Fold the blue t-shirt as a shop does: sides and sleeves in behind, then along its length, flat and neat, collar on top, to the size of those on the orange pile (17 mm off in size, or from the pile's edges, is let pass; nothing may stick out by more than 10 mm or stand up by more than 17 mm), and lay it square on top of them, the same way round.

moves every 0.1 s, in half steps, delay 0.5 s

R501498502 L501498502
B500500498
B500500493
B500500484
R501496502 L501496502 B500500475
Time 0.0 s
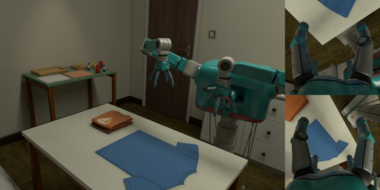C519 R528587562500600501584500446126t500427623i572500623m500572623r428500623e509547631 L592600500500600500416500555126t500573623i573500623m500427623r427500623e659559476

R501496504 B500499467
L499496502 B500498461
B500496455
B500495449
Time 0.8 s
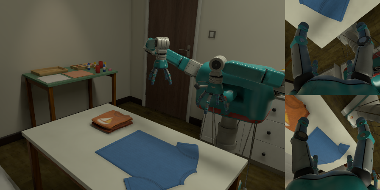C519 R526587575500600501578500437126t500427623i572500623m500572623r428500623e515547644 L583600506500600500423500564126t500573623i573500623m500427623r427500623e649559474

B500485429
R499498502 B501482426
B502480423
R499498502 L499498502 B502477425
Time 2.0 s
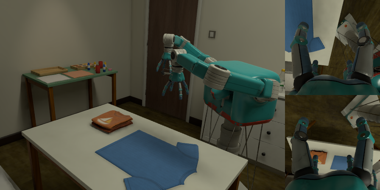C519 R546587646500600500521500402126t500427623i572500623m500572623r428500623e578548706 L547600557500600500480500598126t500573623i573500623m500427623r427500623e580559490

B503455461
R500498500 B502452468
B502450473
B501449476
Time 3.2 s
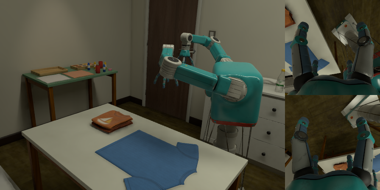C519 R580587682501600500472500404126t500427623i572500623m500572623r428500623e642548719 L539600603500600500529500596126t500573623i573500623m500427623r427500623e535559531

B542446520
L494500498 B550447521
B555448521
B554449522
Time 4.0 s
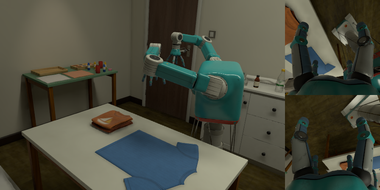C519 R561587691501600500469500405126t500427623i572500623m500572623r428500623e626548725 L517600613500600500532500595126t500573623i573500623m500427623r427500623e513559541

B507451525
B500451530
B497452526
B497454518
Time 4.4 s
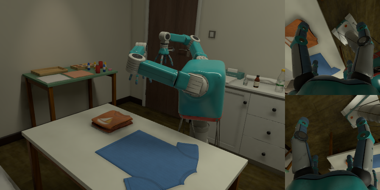C519 R540587698501600500468500405126t500427623i572500623m500572623r428500623e605548732 L496601621500600500532500595126t500573623i573500623m500427623r427500623e491559548

B497455521
B497455537
B496457542
B495459543
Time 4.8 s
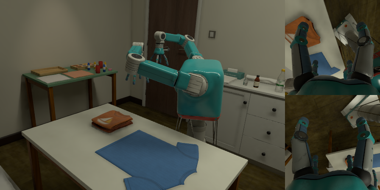C519 R531587695501600500475500403126t500427623i572500623m500572623r428500623e593548734 L492600615500600500526500597126t500573623i573500623m500427623r427500623e489558545

L502498501 B496460548
R501498498 B496463550
B497465559
B497467564
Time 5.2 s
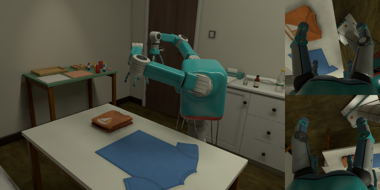C519 R522587689501600500485500401126t500427623i572500623m500572623r428500623e579548735 L492600605500600500515500599126t500573623i573500623m500427623r427500623e496558535

R500498500 B497469570
B498472571
B498475568
B499477576
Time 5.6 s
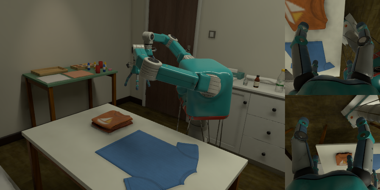C519 R508587676501600500504500400126t500427623i572500623m500572623r428500623e558548732 L494600588500600500497500600126t500573623i573500623m500427623r427500623e509559521

R501498496 L501498496 B500480574
B500482574
B501485577
B502488570
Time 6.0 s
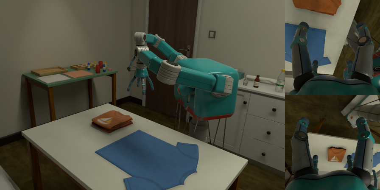C519 R494587657500600500525500403126t500427623i572500623m500572623r428500623e530548722 L500600568500600500475500597126t500573623i573500623m500427623r427500623e530559506

B502490570
B503492566
B504494558
B503496553
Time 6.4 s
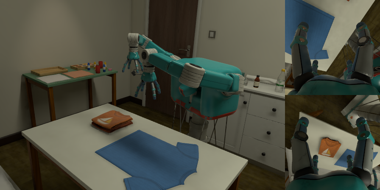C519 R485587636500600500545500411126t500427623i572500623m500572623r428500623e504547705 L509600551500600500456500590126t500573623i573500623m500427623r427500623e554559495

B503498547
R502496501 B503500536
B502501529
R501498502 L499496502 B502502520
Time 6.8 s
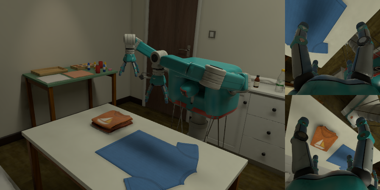C519 R479587613500600501563500423126t500427623i572500623m500572623r428500623e485547687 L521600534500600500437500578126t500573623i573500623m500427623r427500623e576559490

B501503511
R503496505 L501496504
R502496507
hold
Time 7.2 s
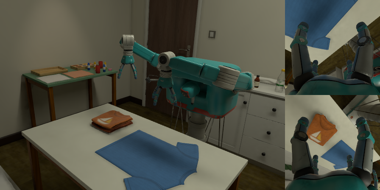C519 R478587598500600501573500431126t500427623i572500623m500572623r428500623e473547671 L529600526500600500428500569126t500573623i573500623m500427623r427500623e590559489

hold
B500500500
Li503500499r497500499
Li511500495r489500495
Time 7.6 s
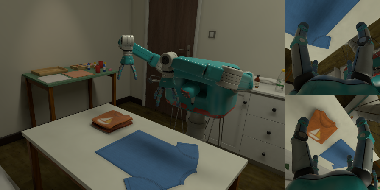C519 R477587595500600501575500433126t500427623i572500623m500572623r428500623e470547667 L531600524500600500426500567126t500573623i573500623m500427623r427500623e594559489

Li515500492r485500492
Li518500488r482500488
Li513500490r487500490
Li509500493r491500493
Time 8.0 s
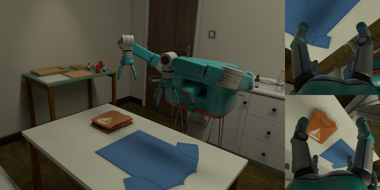C519 R477587595500600501575500433126t500427623i572500623m500572623r428500623e470548667 L531600524500600500426500567126t500573623i573500623m500427623r427500623e594558489

Li506500495r494500495
Li503500498
Li502500499
Ri504500498r496500498
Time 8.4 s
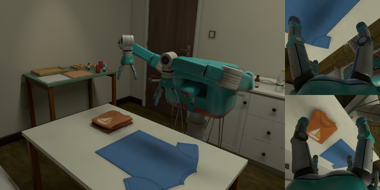C519 R477587595500600501575500433126t500427623i572500623m500572623r428500623e470548667 L531600524500600500426500567126t500573623i589500615m500427623r411500615e594559489

Ri511500495r489500495
Ri517500490r483500490
Ri516500490r484500490 Li501500499
Ri514500490r486500490
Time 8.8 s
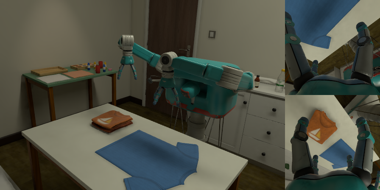C519 R477587595500600501575500433126t500427623i572500623m500572623r428500623e470548667 L531600524500600500426500567126t500573623i596500608m500427623r404500609e594559489

hold
Ri506500495r494500495
hold
Rt500503500m500497500 Lt500497500i501500499m500503500
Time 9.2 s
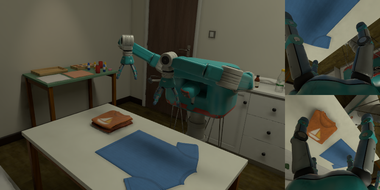C519 R477587595500600501575500433126t500427623i584500617m500572623r416500617e470548667 L531600524500600500426500567126t500573623i595500610m500427623r404500608e594559489

R505500497500496500500t500512500m500489500 L506502502500496500500t500488500m500512500
R507504491500490500500t500512500m500488500 L510508501500490500500t500488500m500512500
R508506486500486500500t500511500m500489500 L513512497500486500500t500489500m500511500
R509506484500484500500t500507499m500490499 L513512497500484500500t500493500m500511500
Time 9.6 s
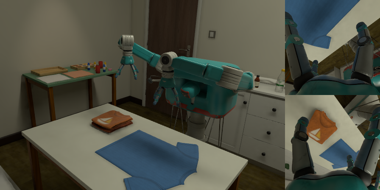C519 R477587595500600501575500433126t500427623i595500609m500572623r405500609e470548667 L531600524500600500426500567126t500573623i595500610m500427623r404500608e594559489

R511506484500482500500t500506500m500489500 L513514497500482500500t500495500m500511500
R511508482500482500500t500505500m500489500 L515514498500482500500t500495500m500511500
R512510480499480502500t500505500m500488500 L518516497500480500500t500495500m500511500
R512510478498478501500t500507500m500489500 L518518497500478500500t500493500m500511500
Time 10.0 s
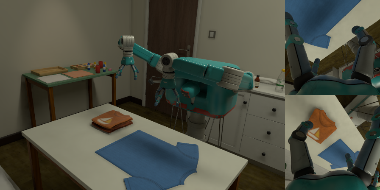C519 R478587595500600501577500436113t500437624i596500608m500563624r404500608e470548666 L532601524500600500424500565113t500563624i595500610m500437624r404500608e594559489

R514512479498478499500t500508500m500488500 L518520497500478500500t500492500m500512500
R514514479500478500500t500508500m500488500 L519520497500478500500t500492500m500512500
R513516475500476500500t500508500m500488500 L519520497500476500500t500492500m500512500
R513518475500474500500t500507500m500487500 L522522496500474500500t500493500m500513500
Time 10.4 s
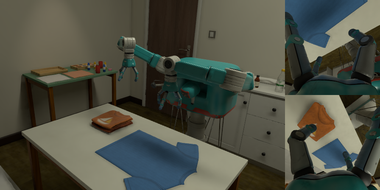C519 R480590590500600501586500448090t500446623i596500608m500550623r404500608e468548661 L535605523500600500415500552091t500554624i595500610m500450623r404500608e597560486

R515520475500474500500t500511500m500488500 L522524496500472500500t500489500m500512500
R516520473500474500500t500512500m500494500 L522524496500474500500t500488500m500506500
R516524473500472500500t500512500m500495500 L522524496500472500500t500487499m500505499
R516526473500470500500t500512500e497502468 L524526496500472500500t500490499m500502499
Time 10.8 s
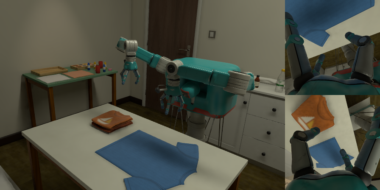C519 R483593585500600500593500464068t500455623i596500608m500536623r404500608e467548656 L539610522500600500407500537069t500545624i595500610m500463624r404500608e600562484

R516528471499472502500t500505498i499500501m500489496r501500501e495506467 L524526496500472500500t500494498i501500499m500512496r501500501
R516530471498472501500t500502500i500500501m500499500r500500501e495512465 L524524496500470500500t500498500i502500498m500501500r500500501
R516534471498470499500t500502500m500501500 L524524496500472500500t500496499i501500499m500506498
R516536473500470500500 L524526496498472499500t500487495i499500500m500515492r504500504
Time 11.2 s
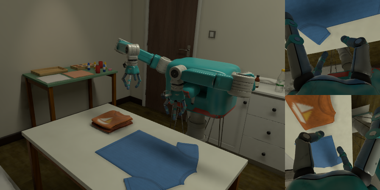C519 R486599578500600501599500484044t500467623i596500608m500525624r404500608e465550649 L544616521500600500401500516045t500533624i595500610m500475624r404500608e604564481

R516538471500472500500 L524526496500470500500t500499501i502500498m500498501r501500500
R516540471500472500500i501500499r499500499 L524526496500472500500t500495499i501500499m500506498r501500500
R516540473500472500500i502500498r498500498 L522524496500472500500t500505503m500489505r497500497
R516540473500472500500 L522524496500472500500
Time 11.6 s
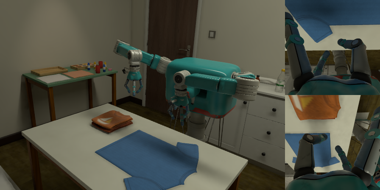C519 R489606572500600500600500506031t500475623i597500608m500519622r403500608e464551641 L549622520500600500400500494031t500526622i594500610m500481622r403500608e608567479

R513542475498474501500 L522524496500474500500i503500497r497500497
R513542475498474501500 L522522496500474500500r497500497
R515542477500476500500 L521522498500474500500r497500497
R515542477500476500500 L519520497500476500500i502500498
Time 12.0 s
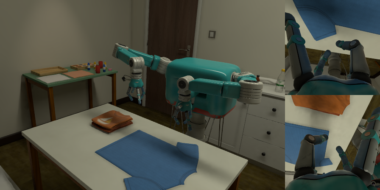C519 R492614566500600501597500525032t500477623i595500610m500523623r405500610e463556633 L553628519500600500403500475021t500520622i593500612m500485620r407500612e612570476

R513540477500476500500e505518468 L518520497500478500500i504500496r497500497
R512538480500478500500 L518518497500478500500
R512534480498480499500 L518516497500480500500
R511534482498482501500 L517516499500482500500
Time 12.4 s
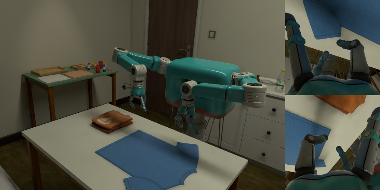C519 R495624560500600500589500545032t500477623i595500610m500523623r405500610e462562625 L558634518500600500411500455031t500522623i592500612m500478623r408500612e616573475

R509532484499482502500 L515516498500482500500
R509530484500484500500 L515514498500484500500
R508526486500486500500 L513512499500486500500
R507522490500488500500 L511510499498486499500
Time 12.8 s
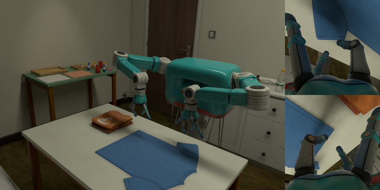C519 R498634554500600500579500562032t500477623i595500610m500523623r405500610e463566618 L562639516500600500421500438031t500523623i592500612m500478623r408500613e620575474

R506512493500492500500 L506504500
L504498501500498500500
hold
hold
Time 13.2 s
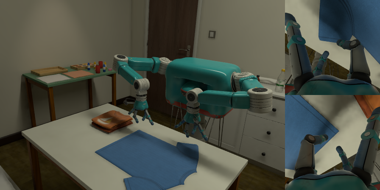C519 R500642550500600500570500571032t500477623i595500610m500523623r405500610e464572613 L565643516500600500430500429031t500523623i592500612m500478623r409500613e622577473

L500498500
hold
R501496502
R501494502
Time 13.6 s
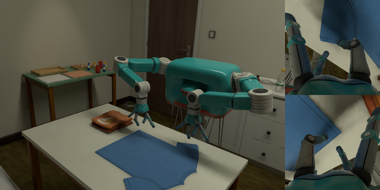C519 R501645549500600500567500575032t500477623i595500610m500523623r405500610e465574610 L566644516500600500434500425031t500523623i592500612m500478623r409500613e623578472

hold
hold
hold
R502506501 L502508501
